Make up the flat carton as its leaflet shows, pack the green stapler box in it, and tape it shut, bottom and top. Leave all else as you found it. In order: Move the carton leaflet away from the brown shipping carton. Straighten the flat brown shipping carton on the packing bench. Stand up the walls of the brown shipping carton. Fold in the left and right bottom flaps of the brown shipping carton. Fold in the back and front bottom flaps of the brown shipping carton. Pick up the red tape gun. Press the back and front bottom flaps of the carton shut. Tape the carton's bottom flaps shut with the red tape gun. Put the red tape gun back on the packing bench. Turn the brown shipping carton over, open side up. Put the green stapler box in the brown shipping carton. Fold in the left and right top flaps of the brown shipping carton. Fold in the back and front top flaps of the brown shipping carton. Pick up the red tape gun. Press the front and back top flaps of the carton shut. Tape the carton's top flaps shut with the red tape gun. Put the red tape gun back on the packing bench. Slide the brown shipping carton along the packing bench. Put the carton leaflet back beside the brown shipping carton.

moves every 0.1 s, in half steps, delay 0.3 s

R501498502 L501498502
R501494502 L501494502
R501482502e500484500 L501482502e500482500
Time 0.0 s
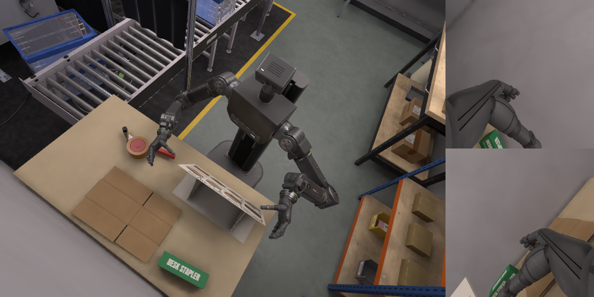C561 R478749361546494411412509454081t513490603i518589604m503590605r489590602l476588586e499786474 L575704287407493464465485593080t513510603i518411604m503411605r489410602l476412586e665752327

R500466503e500464500 L501464504e500466500
R500446503e500448500 L501446504e500448500
R500434503e498440497 L501432504e500434497
R501428502e496438495 L501428502e501428494
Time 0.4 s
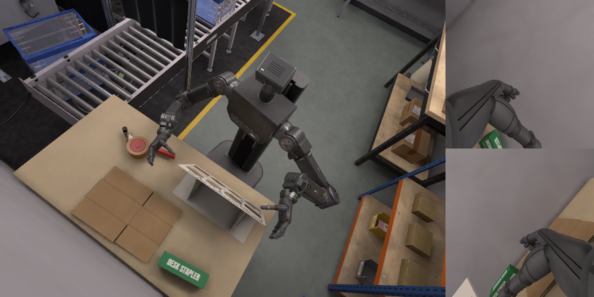C561 R478747361546494411412509454081t513490603i518589604m503590605r489590602l476588586e499784474 L575702287407493464465485593080t513510603i518411604m503411605r489410602l476412586e665749327

R501432502e498440497 L501432502e500432497
R501438502e499440498 L501438502e500438500
R501440502e500440500 L501440502e500440500
R502442503e500440500 L502442503e500442500
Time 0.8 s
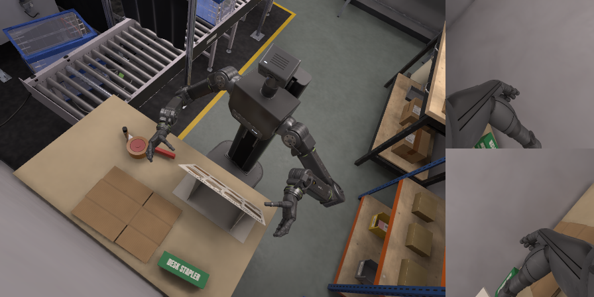C561 R478736361546494411412509454081t513490603i518589604m503590605r489590602l476588586e498774473 L575691287407493464466485593080t513510603i518411604m503411605r489410602l476412586e665739326

R501450504e502444503 L502450503e500452503
R500466503e504456505 L501464504e498468504
R500482503 L500480503e500482503
R501492502
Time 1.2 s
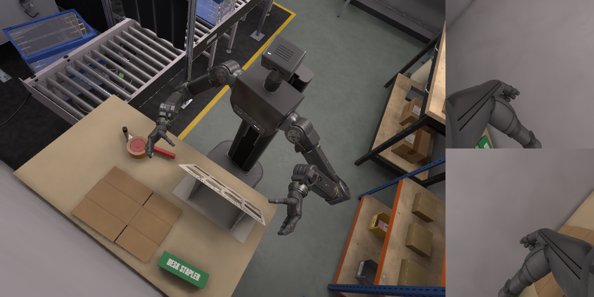C561 R478727361546494411412509454081t513490603i518589604m503590605r489590602l476588586e498765473 L575682287407493464465485593080t513510603i518411604m503411605r489410602l476412586e665730326

hold
hold
hold
L502498503
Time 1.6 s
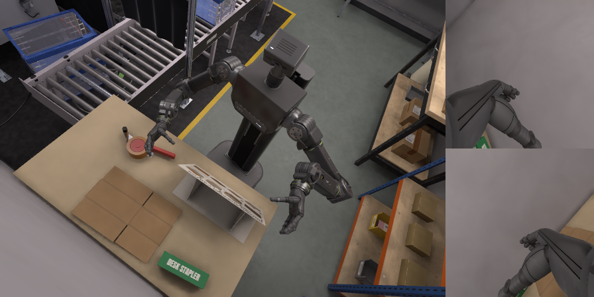C561 R478725361546494411412509454081t513490603i518589604m503590605r489590602l476588586e499762474 L575680287407493464465485593080t513510603i518411604m503411605r489410602l476412586e665727327

E497503
E481521
E456548
E434573
E427581
E441566
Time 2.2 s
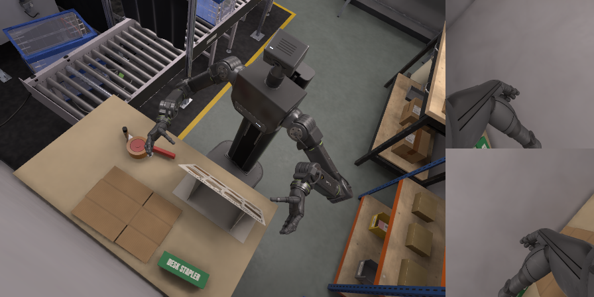C561 R478725361546494411412509454081t513490603i518589604m503590605r489590602l476588586e499762474 L575680287407493464465485593080t513510603i518411604m503411605r489410602l476412586e665727327

hold
hold
hold
hold
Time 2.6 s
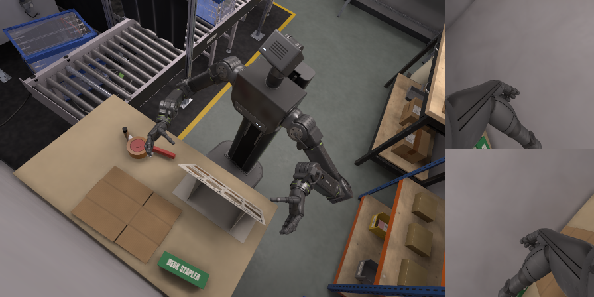C561 R478725361546494411412509454081t513490603i518589604m503590605r489590602l476588586e499762474 L575680287407493464465485593080t513510603i518411604m503411605r489410602l476412586e665727327

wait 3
R501494503 L501494503
R501482503e498482499 L501480503e500482500
R501462503e498464499 L501462503e500464500
R501446503e498448499 L501444503e501446498
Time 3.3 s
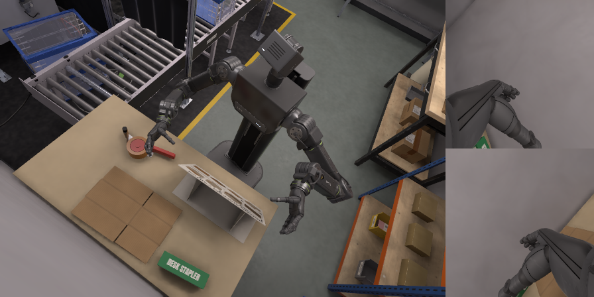C561 R478725361546494411412509454081t513490603i518589604m503590605r489590602l476588586e499762474 L575680287407493464465485593080t513510603i518411604m503411605r489410602l476412586e665727327

R501436503e497442498 L502434504e499436497
R501434503e498442496 L502434504e499434497
R502442501e498442499 L502442501e500444500
R502458501e503452502 L502460501e499460504
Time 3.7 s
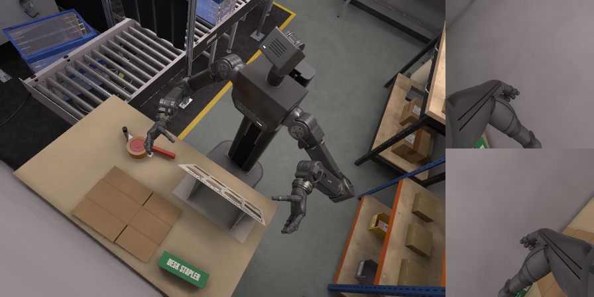C561 R478719361546494411412509454081t513490603i518589604m503590605r489590602l476588586e498755474 L575674287407493464466485593080t513510603i518411604m503411605r489410602l476412586e665720326

hold
hold
hold
R501498503
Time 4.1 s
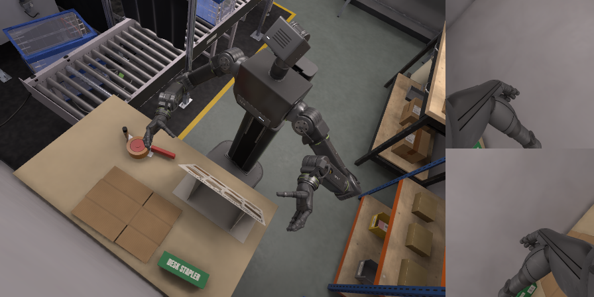C561 R478710361546494411412509454081t513490603i518589604m503590605r489590602l476588586e499747474 L575666287407493464465485593080t513510603i518411604m503411605r489410602l476412586e665713327

hold
hold
B500497504
B500487514
B499473528
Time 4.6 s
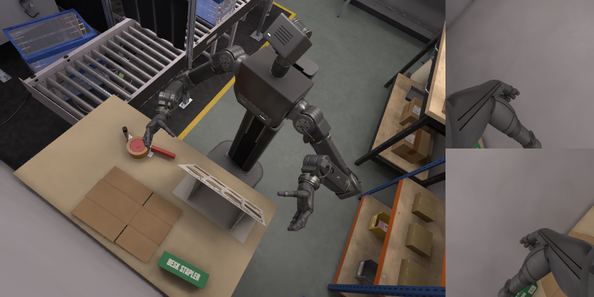C561 R478710361546494411412509454081t513490603i518589604m503590605r489590602l476588586e499747474 L575665287407493464465485593080t513510603i518411604m503411605r489410602l476412586e665713327

B499459542
B500449552
B500442559
B500440562
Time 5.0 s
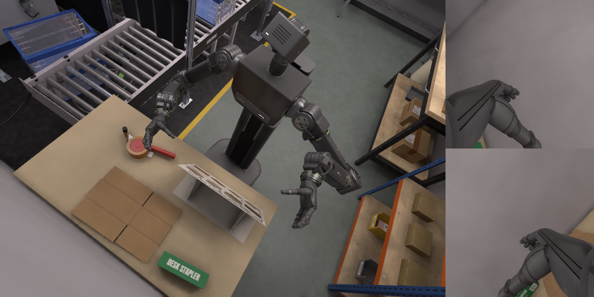C561 R477710359552494415415509448081t513490603i518589604m503590605r489590602l476588586e488747474 L580665292410493457459485590080t513510603i518411604m503411605r489410602l476412586e666712340

B500441561
B500447555
B500456546
B500469533
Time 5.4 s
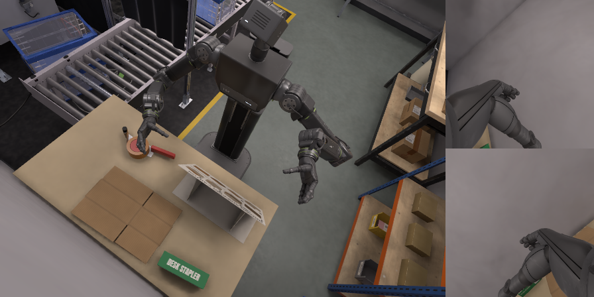C561 R473710356566494426426509433081t513490603i518589604m503590605r489590602l476588586e464747470 L585665309419493442443485581080t513510603i518411604m503411605r489410602l476412586e663713370

B500483518
hold
hold
hold
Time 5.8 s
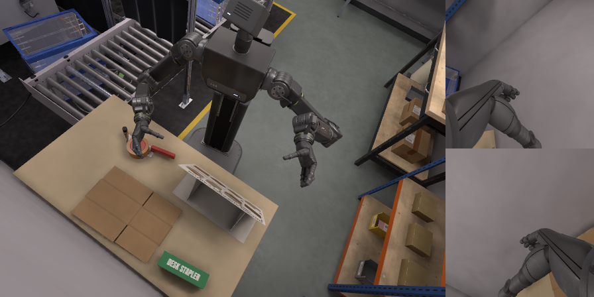C561 R470710354574494433433509426081t513490603i518589604m503590605r489590602l476588586e451747466 L587665319425493434435486575080t513510603i518411604m503411605r489410602l476412586e659713387

hold
hold
hold
hold
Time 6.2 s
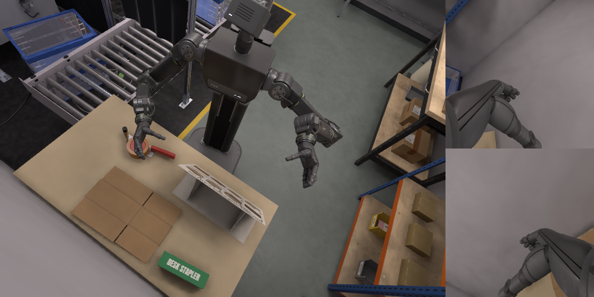C561 R472710353574494433433509426081t513490603i518589604m503590605r489590602l476588586e451747466 L589665318425493434435485575080t513510603i518411604m503411605r489410602l476412586e659713387

hold
R504496505504494495500t500502501i500498501m500497500r500497500l500498501
R504492509509488489500t500508501i500492501m500492500r500492500l500494503
R507486517518476477500t500511501i500488501m500488500r500488500l500492504
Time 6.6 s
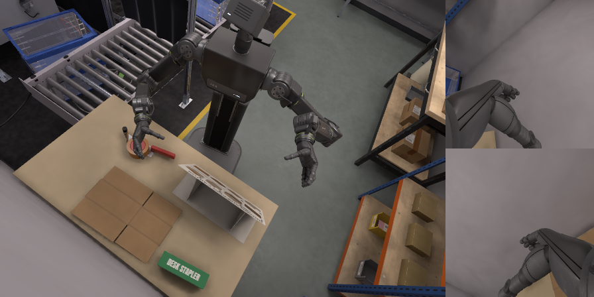C561 R471710354574494433433509426081t513490603i518589604m503590605r489590602l476588586e451747466 L588665318425493434435485575080t513510603i518411604m503411605r489410602l476412586e659713387

R512482523524466468500t500512500i500488500m500488500r500488500
R517476527530456459500t500512500i500489500m500488500r500488500l500494503
R518474529533450454500t500506500i500498500m500498500r500494500l501494502
R519472530534448451500t501522498i500488499m500493499r500496500l501493502
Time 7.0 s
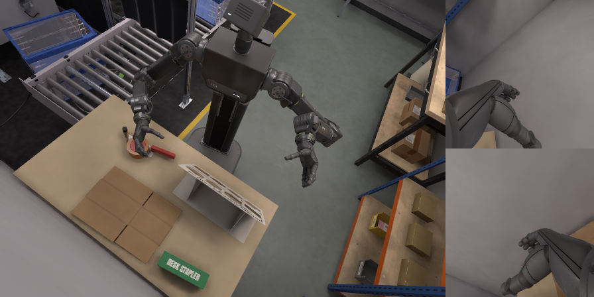C561 R473708356580491440443522421065t513500605i518577605m503578605r490578602l476581589e446742467 L588665318425493434435485575080t513510603i518411604m503411605r489410602l476412586e659713387

R521470532535448450500t500502500i500498500m500497500r500498500
R519470533538450450500t501515498i500492499m500494499
R519468533543452450500t499492500i500503500m500500501
R516468536545456450500
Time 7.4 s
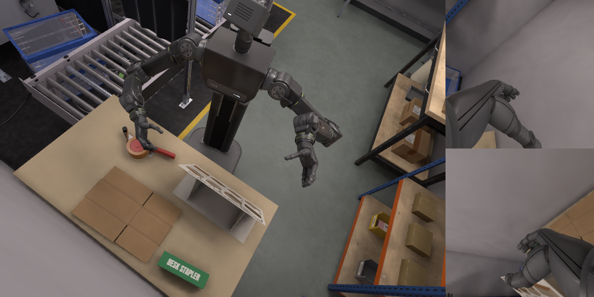C561 R476704360589479460474548416039t513517604i518567605m503570605r490571602l477573592e440735466 L588665318425493434435485575080t513510603i518411604m503411605r489410602l476412586e659713387

R515468534548458451500
R513468535551462451500
R510468535554462451500
R510468535555464453500
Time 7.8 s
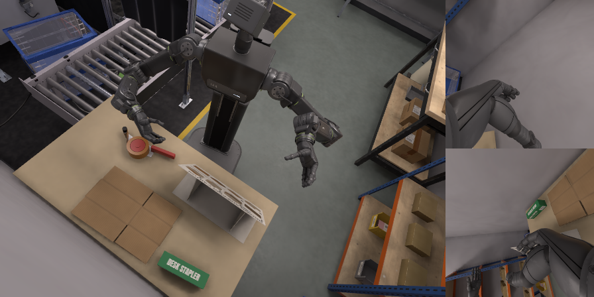C561 R479699366589462475510570429047t512510604i518569605m503570606r490570602l477572592e438733462 L588665318425493434435485575080t513510603i518411604m503411605r489410602l476412586e659713387

R507468534558466454500
R506468533559470455500
R504470529562472456500
R503470528563474457500
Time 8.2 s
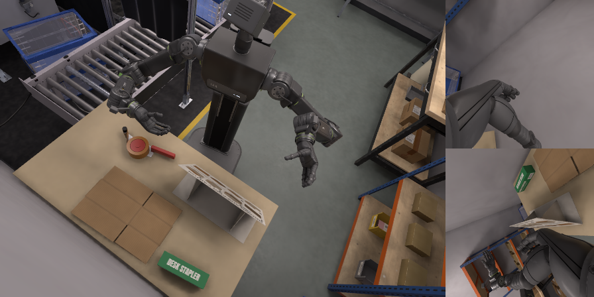C561 R480694371581446478542580458049t512509604i518570605m503570606r490570602l477572592e437731460 L588665318425493434435485575080t513510603i518411604m503411605r489410602l476412586e659713387

R501470526563476457500
R502472523564478459500
R502474520567480459500
R503476518568480461500
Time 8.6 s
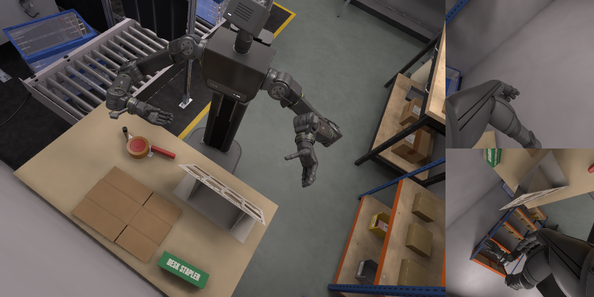C561 R480688375571437468565576493049t512509604i518570605m503570606r490570602l477572592e435728461 L588665318425493434435485575080t513510603i518411604m503411605r489410602l476412586e659713387

R502476513569482463500
R506478508569484463500
R510480503569486463500
R513484498570488464500
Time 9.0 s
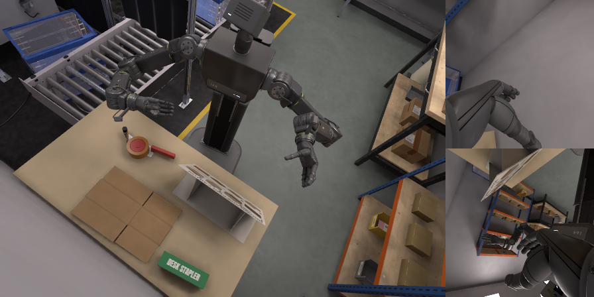C561 R480685377561438451578556526049t512509604i518570605m503570606r490570602l477572592e433725462 L588665318425493434435485575080t513510603i518411604m503411605r489410602l476412586e659713387

R515488494570488464500
R521492488570490464500
R527496483570492464500
R537502476570494464500
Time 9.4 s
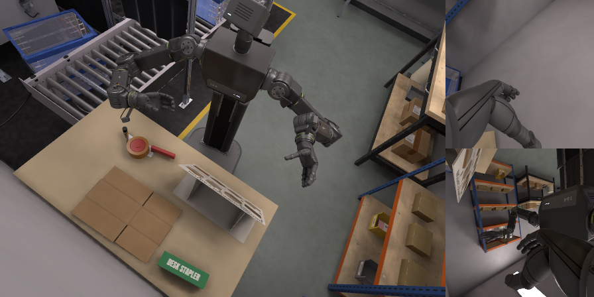C561 R481682376554449433584525549049t512509604i518570605m503570606r490570602l477572592e432722464 L588665318425493434435485575080t513510603i518411604m503411605r489410602l476412586e659713387

R543506471570496464500
R553514467571498461500
R562518463571500461500
R571526461571502461500
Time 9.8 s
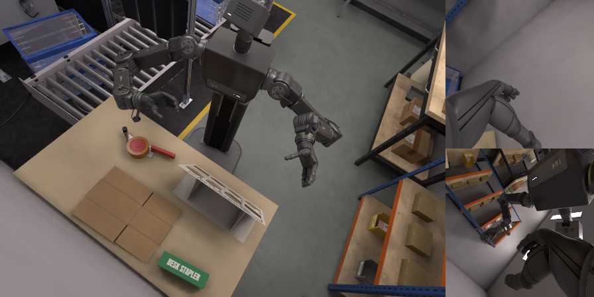C561 R486683371549469418583487554049t512509604i518570605m503570606r490570602l477572592e431720463 L588665318425493434435485575080t513510603i518411604m503411605r489410602l476412586e659713387

R578530458568504461500
R586536458567506459500
R591542459567508459500
R594546459567512457500
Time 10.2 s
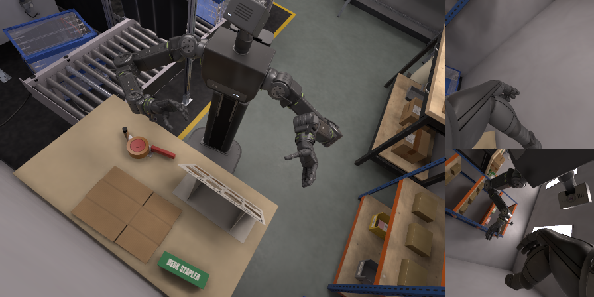C561 R497687364544493411576450542049t512509604i518570605m503570606r490570602l477572592e431720459 L588665318425493434435485575080t513510603i518411604m503411605r489410602l476412586e659713387

R595548461567514457500
R594550462564516456500
R592550463564518456500
R585552464564520456500
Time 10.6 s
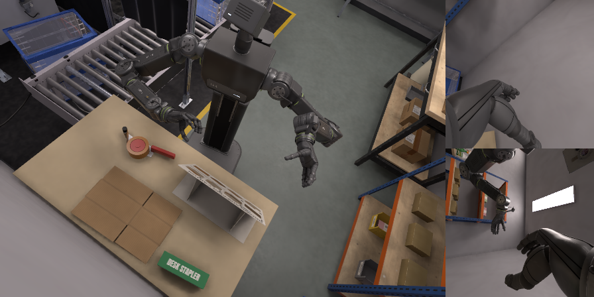C561 R511695357541517410562423514049t512509604i518570605m503570606r490570602l477572592e435724450 L588665318425493434435485575080t513510603i518411604m503411605r489410602l476412586e659712387

R580552464562522456500
R573550465562524456500
R566548465562526456500
R558544464562528456500
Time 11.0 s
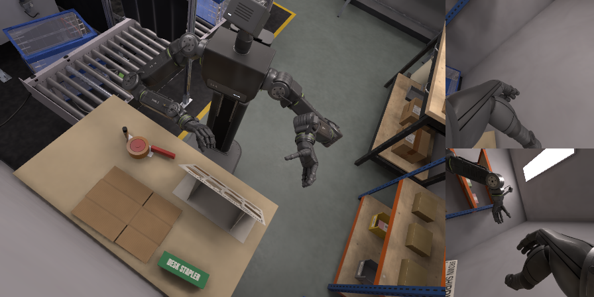C561 R525704351539538416541411478049t512509604i518570605m503570606r490570602l477572592e445732439 L588665318425493434435485575080t513510603i518411604m503411605r489410602l476412586e659712387

R549542462561528454500
R542538460559530455500e607538453
R534536458560530457500
R528532457561532458500
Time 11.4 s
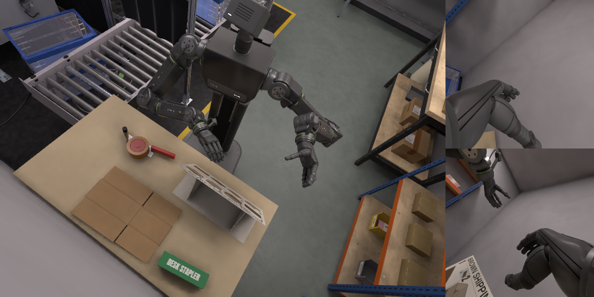C561 R535712345540556427514418445049t512509604i518570605m503570606r490570602l477572592e462743430 L589665318425493434435485575080t513510603i518411604m503411605r489410602l476412586e659712387

R524530455562532460500e573486437
R521526453564534462500e545458426
R515524449563534464500e519432417
R509518447565534468500e509414413
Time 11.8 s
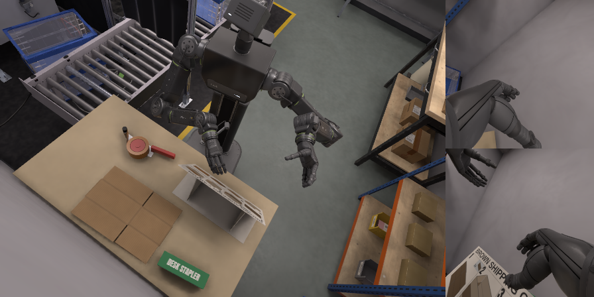C561 R540718338544568442486441420049t512509604i518570605m503570606r490570602l477572592e477746423 L589665318425493434435485575080t513510603i518411604m503411605r489410602l476412586e659712387

R504514448565534470500e497392411
R503510449566532475500e480362411
R498508450561532478500e480352421
R495504459550526484500e488370439
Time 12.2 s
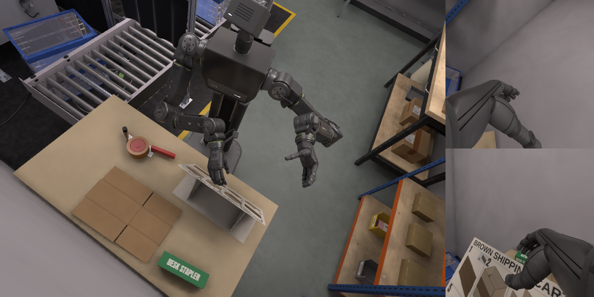C561 R543723330549577460462478410049t512509604i518570605m503570606r490570602l477572592e479734409 L589665318425493434435485575080t513510603i518411604m503411605r489410602l476412586e659712387

R493500470538520488500e498404460
R494498485524512492500e504444478
Re500470490
hold
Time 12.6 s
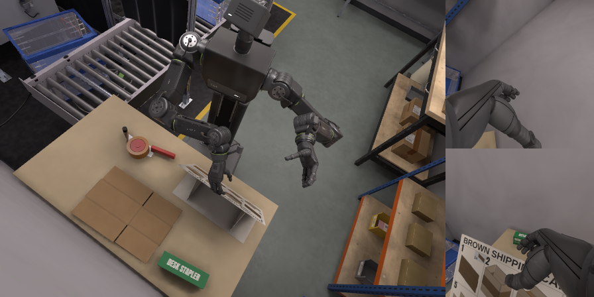C561 R544725323553582476448509415049t512509604i518570605m503570606r490570602l477572592e477713399 L589665318425493434435485575080t513510603i518411604m503411605r489410602l476412586e659712387

hold
hold
hold
hold
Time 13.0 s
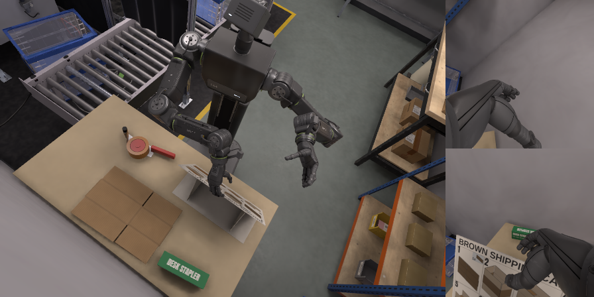C561 R543725322553582480446514417049t512509604i518570605m503570606r490570602l477572592e477710397 L589665318425493434435485575080t513510603i518411604m503411605r489410602l476412586e659712387

hold
R498496504
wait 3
R498506504
R498516501e497502502
R497534500e488496504
R499548498e488496504
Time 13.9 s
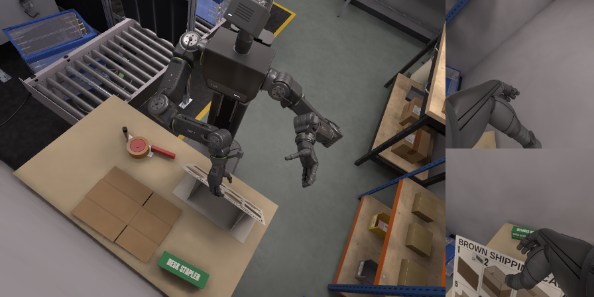C561 R543724322553582480446514417049t512509604i518570605m503570606r490570602l477572592e477710397 L589665318425493434435485575080t513510603i518411604m503411605r489410602l476412586e659712387

R499560498e485492503
R498562501e488496504
R498558501e490494503
R497548502e494498502
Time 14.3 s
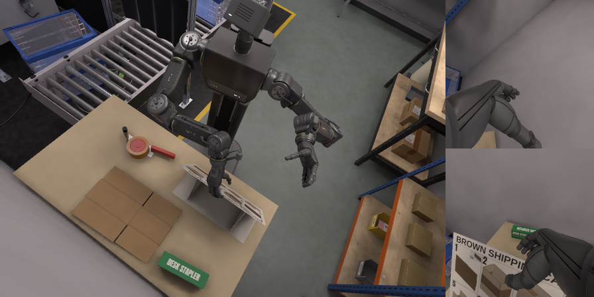C561 R543730322553582479446514417049t512509604i518570605m503570606r490570602l477572592e475709398 L589665318425493434435485575080t513510603i518411604m503411605r489410602l476412586e659712387

R497536502e497502502
R498524504
hold
Rl499501500
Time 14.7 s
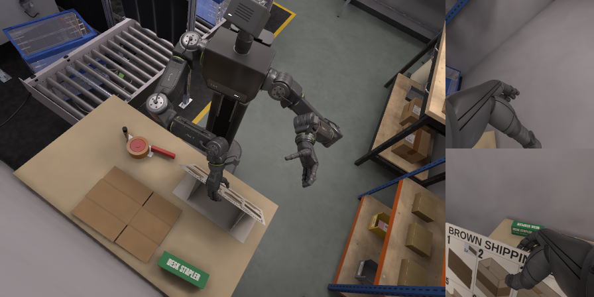C561 R543739321553582480446514417049t512509604i518570605m503570606r490570602l477572592e473709398 L589665318425493434435485575080t513510603i518411604m503411605r489410602l476412586e659712387

R500502503
Rt501506500i500495500m500495499r500495500l500501500
R500500503499500498500
Ri500495500m500495499r500495500
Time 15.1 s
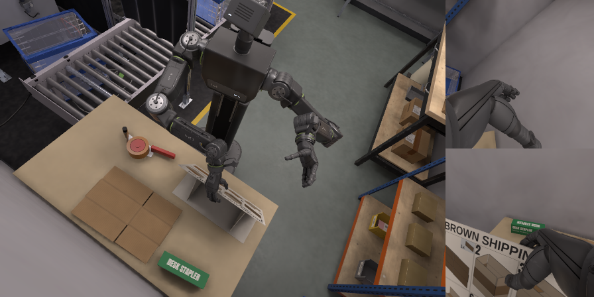C561 R543741321553582480446514417049t512509604i518570605m503570606r490570602l477573592e473709399 L589665318425493434435485575080t513510603i518411604m503411605r489410602l476412586e659712387

Rt500504500i500495500m500495500r500495500l500501500
Rt500504500i500495500r500495500
Ri500495500m500496500r500495500
Rt500503500i500496500m500496500r500495500l500501500
